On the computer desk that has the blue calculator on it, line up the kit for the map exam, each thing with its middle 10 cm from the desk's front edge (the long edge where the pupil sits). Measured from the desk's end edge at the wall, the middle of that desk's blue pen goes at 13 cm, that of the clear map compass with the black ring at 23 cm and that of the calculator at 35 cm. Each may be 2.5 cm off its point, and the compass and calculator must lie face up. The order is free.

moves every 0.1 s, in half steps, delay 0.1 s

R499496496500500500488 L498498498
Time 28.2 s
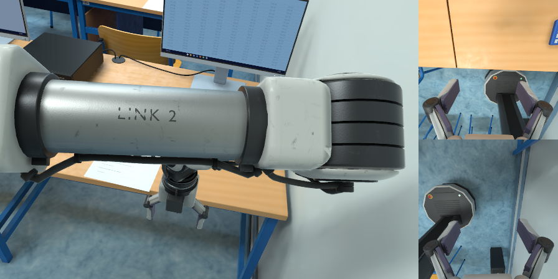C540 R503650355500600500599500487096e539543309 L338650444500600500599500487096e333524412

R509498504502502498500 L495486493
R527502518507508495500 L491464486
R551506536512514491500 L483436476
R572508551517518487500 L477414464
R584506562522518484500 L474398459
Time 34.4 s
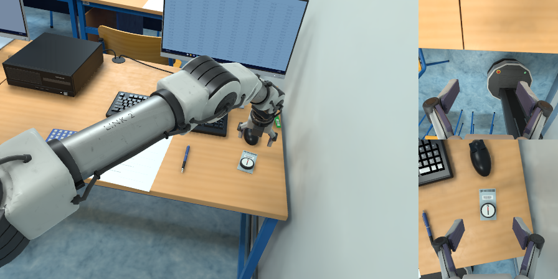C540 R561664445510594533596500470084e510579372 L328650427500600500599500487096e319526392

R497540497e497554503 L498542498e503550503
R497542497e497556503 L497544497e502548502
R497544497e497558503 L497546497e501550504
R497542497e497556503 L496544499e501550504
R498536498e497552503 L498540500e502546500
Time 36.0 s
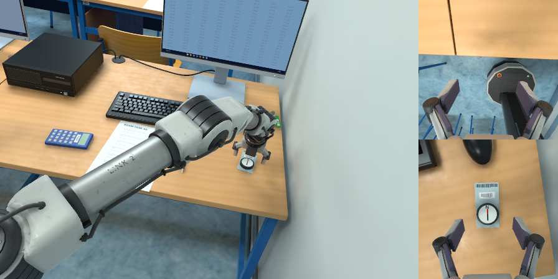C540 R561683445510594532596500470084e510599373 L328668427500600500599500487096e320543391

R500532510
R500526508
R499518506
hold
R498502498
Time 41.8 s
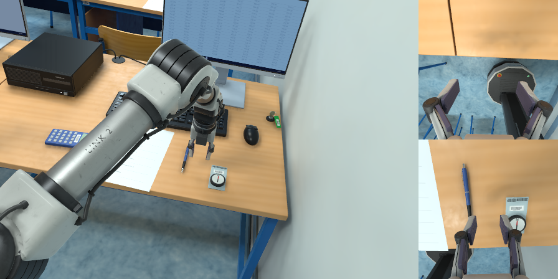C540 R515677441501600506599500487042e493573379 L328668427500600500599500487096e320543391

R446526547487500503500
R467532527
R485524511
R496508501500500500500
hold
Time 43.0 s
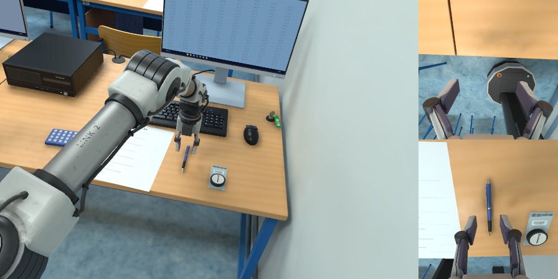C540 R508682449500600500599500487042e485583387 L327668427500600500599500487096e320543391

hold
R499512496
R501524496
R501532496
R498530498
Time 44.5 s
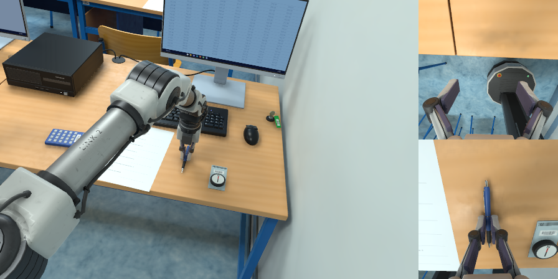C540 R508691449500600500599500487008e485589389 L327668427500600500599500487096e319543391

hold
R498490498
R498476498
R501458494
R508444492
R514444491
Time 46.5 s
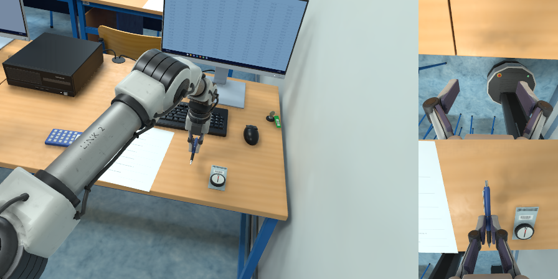C540 R517678445500600500599500487008e492581382 L327668427500600500599500487096e319543391

R593498460
R600498459
R598498457
R598498457
R600500457
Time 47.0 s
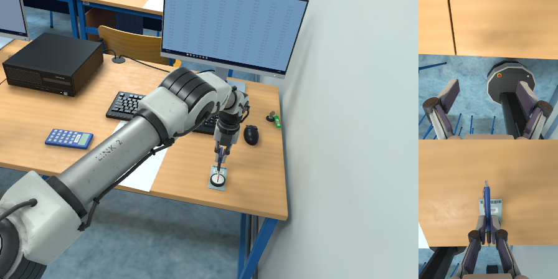C540 R541678435499600500599501487008e505587375 L328668427500600500599500487096e319543391

R595508460
R577528466
R553544475
R528548486
R508540494
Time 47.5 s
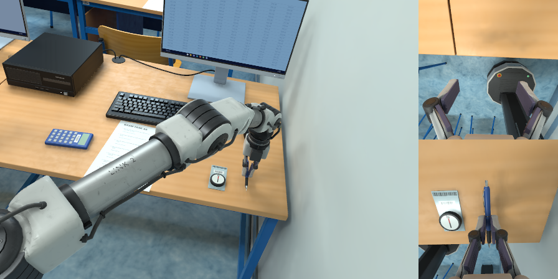C540 R560685427499600500599501487008e511603372 L328668427500600500599500487096e319543391

R498528498
R497518497500500498523
R497508497
hold
hold
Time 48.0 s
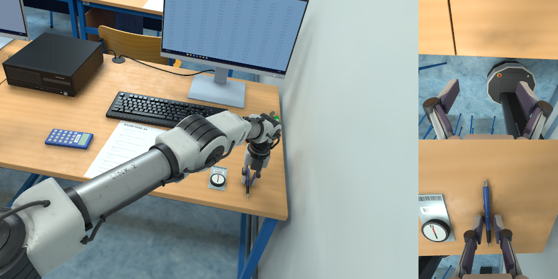C540 R561691427500600499599500487032e510608373 L328668427500600500599500487096e319543391

hold
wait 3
R495496497
hold
hold
R495496495
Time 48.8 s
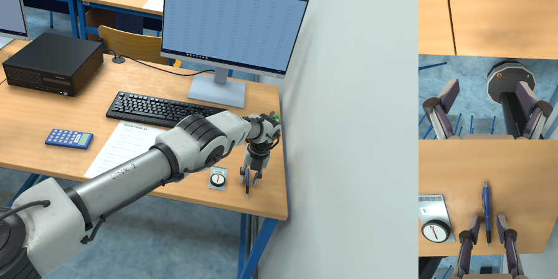C540 R561691427500600500599500487032e510608373 L328668427500600500599500487096e319543391

hold
hold
R497474497
R492450498500502500540
R467430503500506500540
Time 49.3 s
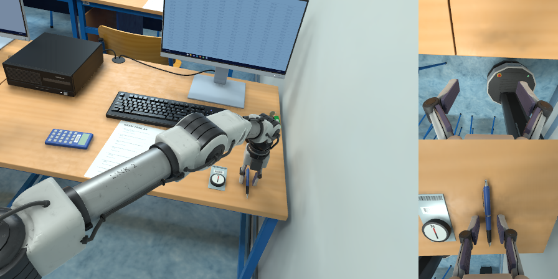C540 R561687427500600500599500487035e511603373 L328668427500600500599500487096e319543391

R437430506498510500540
R407448514496520501540
R392474517493528503524
R381492520491534504500
R381498520491536504500
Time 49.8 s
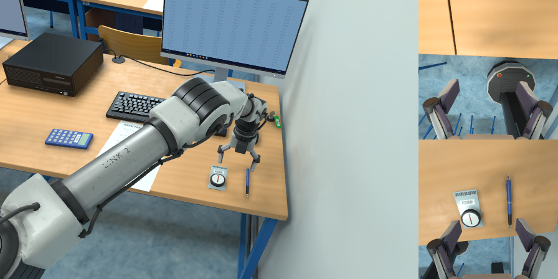C540 R542677431499600497596500472096e505583374 L327668427500600500599500487096e320543391

R381498520491538504500
R379496520490538506500
R379496520492536506500
R378498522492536506500
R378500522492538506500
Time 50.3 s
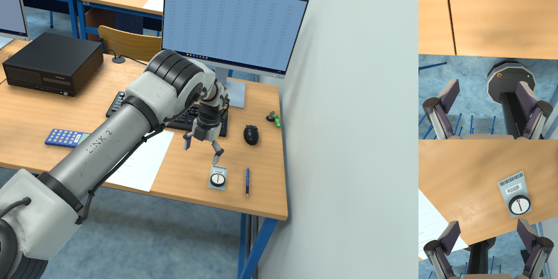C540 R513677437495599491583499444096e491576382 L328668427500600500599500487096e320543391

R379500520494538509500
R379500520494538509500
R381498520494536509500
R378500522494538509500
R378500522496538509500
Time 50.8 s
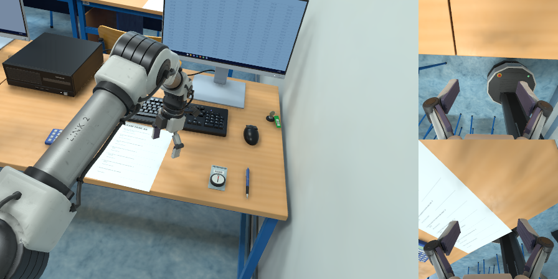C540 R485677442487598488561499421096e474574388 L327668427500600500599500487096e320543391

R378500524498538510500
R380500522497538512500
R378500522497538512500
R378500522497538512500
R380500522497536512500
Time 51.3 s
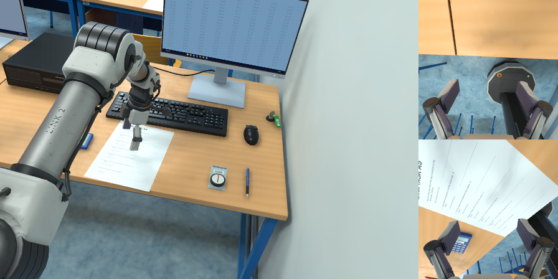C540 R455677448477597491533499406096e457573393 L327668427500600500599500487096e320543391

R380500522499536512500
R380500522500536510500
R380502522500536510500
R380508522500530510500
R389518520500522508500
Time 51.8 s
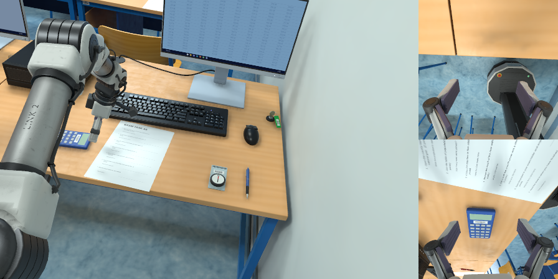C540 R427677455469595498503499400096e439576394 L327668427500600500599500487096e320543391

R413528515503512507500
R439534507
R469524501502502502500
hold
hold
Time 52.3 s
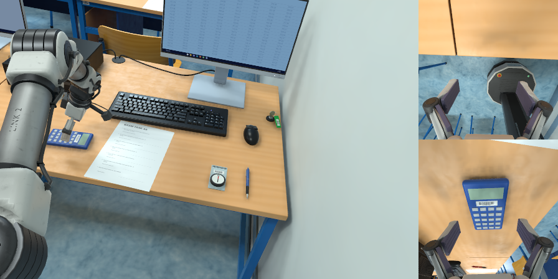C540 R410683458467594501496500400096e431582395 L327668427500600500599500487096e320543391

hold
hold
hold
R504500499
R506500499
hold
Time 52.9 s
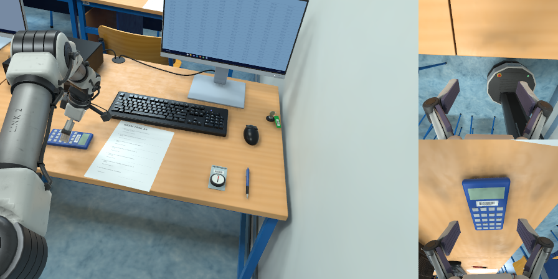C540 R411684458466594501496500400096e432582395 L327668427500600500599500487096e319543391

hold
hold
R497510495
R493522496
R491532496
R490530498
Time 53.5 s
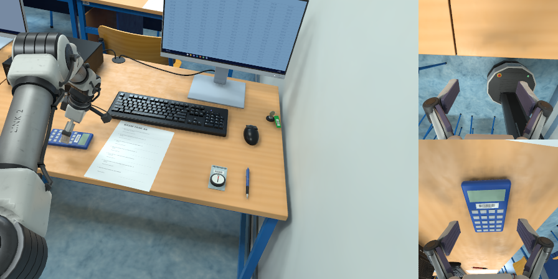C540 R410687458466594501496500400096e431585396 L327668427500600500599500487096e319543391

R492524498
R495518497
R497510497
R498502498
hold
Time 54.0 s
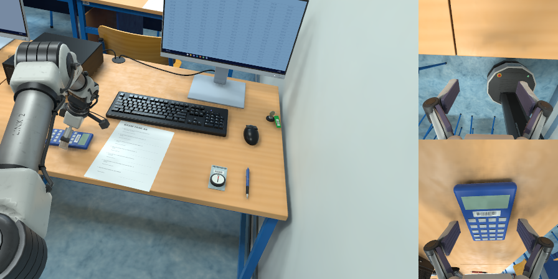C540 R408692458466594501496500400096e431589397 L327668427500600500599500487096e320543391

R501498496500500500460
R501498496500500500460
R501498496500500500460
R502498498500500500460
R500500498500500500490
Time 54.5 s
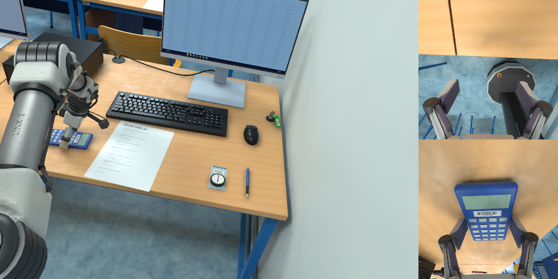C540 R408692458466594501496500400074e431588397 L327668427500600500599500487096e319543391

R500498498500500500490
R500496498500500500490
R501484496
R503468497
R509450496
R516442493
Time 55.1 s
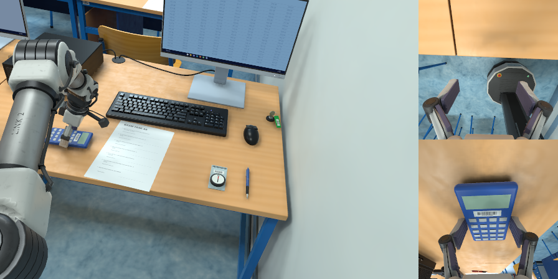C540 R408688458466594501495500400074e430584396 L327668427500600500599500487096e319543391

R522448493
R523464491
R516482493
hold
hold
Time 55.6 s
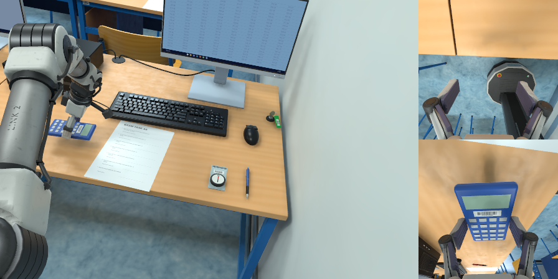C540 R413679457466594501496500400074e432578394 L327668427500600500599500487096e319543391

hold
R522498493502496500500
R548498486502492500500
R572496481500482502500
R585496478498470500500
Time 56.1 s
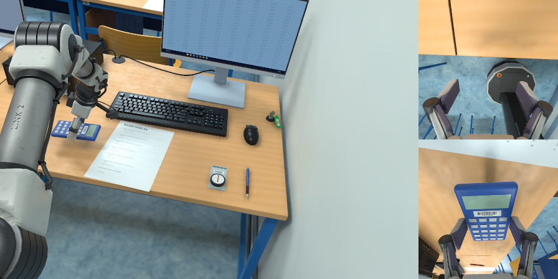C540 R420679455466594500502500400074e438576394 L327668427500600500599500487096e319543391

R585498476498464500500
R583498476500460500500
R581498477500460500500
R581498477500458498500
R581500477500458498500
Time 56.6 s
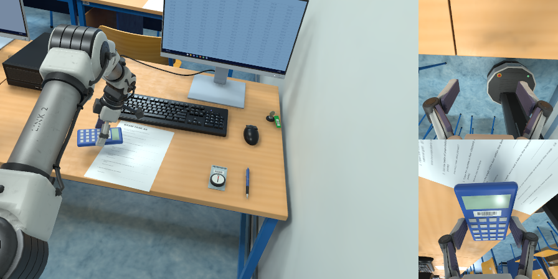C540 R441679450467594489534501406074e452577395 L327668427500600500599500487096e319543391

R581498477500458498500
R581498477498460498500
R581498477498460498500
R581498479498458498500
R583498478500458498500
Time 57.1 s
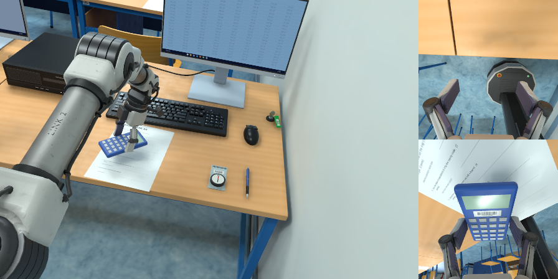C540 R460679445473594478564500423074e463580394 L327668427500600500599500487096e319543391

R581498479500458498500
R581498477500458498500
R581498477498458498500
R581498477498460498500
R581498479500460498500
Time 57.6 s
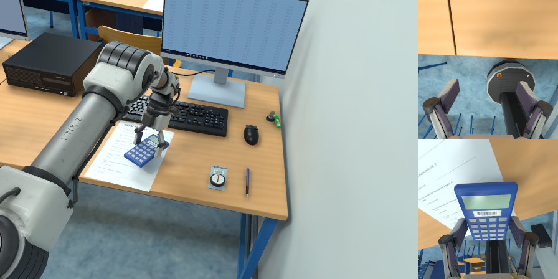C540 R480679440482594470586500450074e473583392 L327668427500600500599500487096e319543391

R581498479500458500500
R581498479500458498500
R581504479500460498500
R577522478500466498500
R568540481498472498500
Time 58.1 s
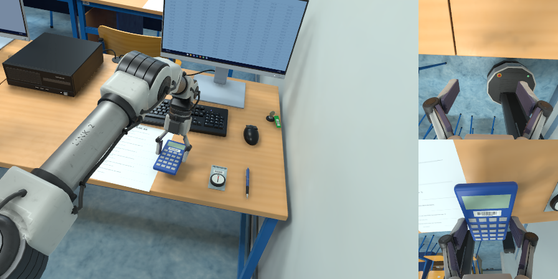C540 R500681435492594467598501481074e482587390 L327668427500600500599500487096e319543391

R544550487
R520546494500494498500
R503534497
R498520498502500498519
R497510497
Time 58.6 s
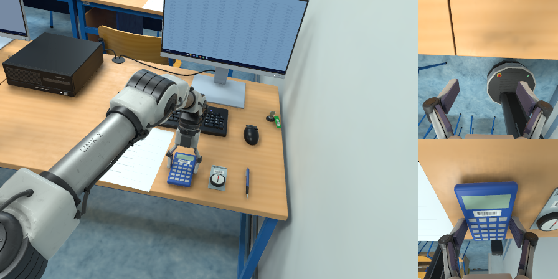C540 R506691434495594466599500487076e484596390 L327668427500600500599500487096e319543391

R498502498500500500500
hold
hold
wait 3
R497496497
hold
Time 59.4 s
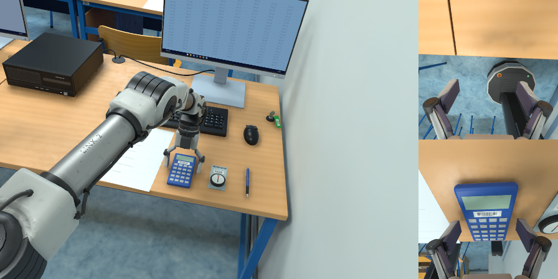C540 R506692434495594466599500487093e484596391 L327668427500600500599500487096e319543391

R497496497
hold
hold
R498480500
R499460504500500500503
R500434508
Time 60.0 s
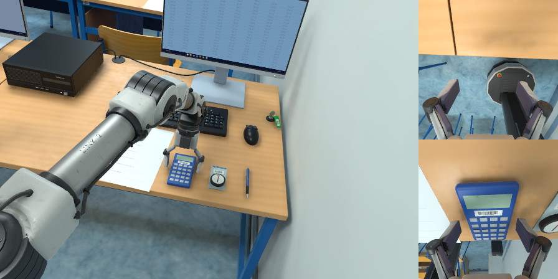C540 R506690434495594466599500487093e484594390 L328668427500600500599500487096e319543391

R500418510
R501408513
R501408513
R500422510
R499444506
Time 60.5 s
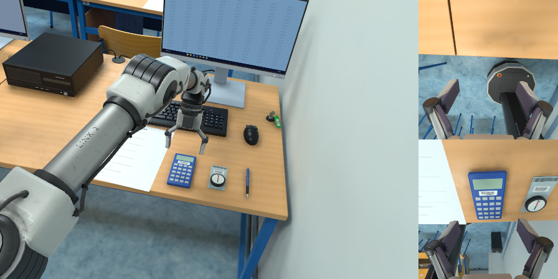C540 R506670437495594466599500487096e483584388 L327668427500600500599500487096e319543391

R498468502
R498488500
hold
hold
hold
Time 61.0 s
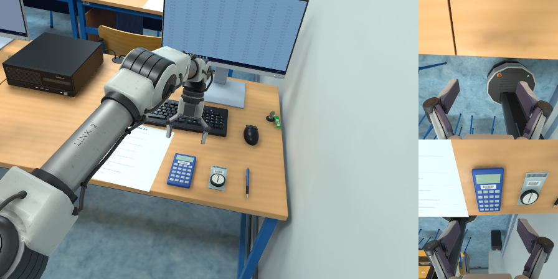C540 R506664438495594466599500487096e483583388 L327668427500600500599500487096e319543391

hold
hold
hold
hold
hold
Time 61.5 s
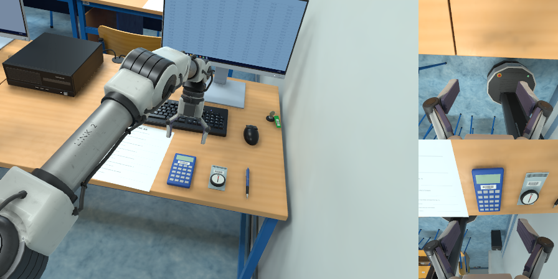C540 R506664438495594466599500487096e483583388 L327668427500600500599500487096e319543391

hold
hold
hold
hold
hold
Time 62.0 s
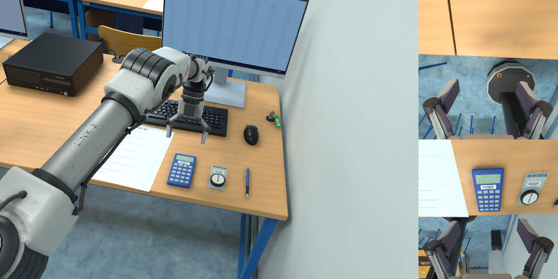C540 R506664438495594466599500487096e483583388 L327668427500600500599500487096e319543391

done
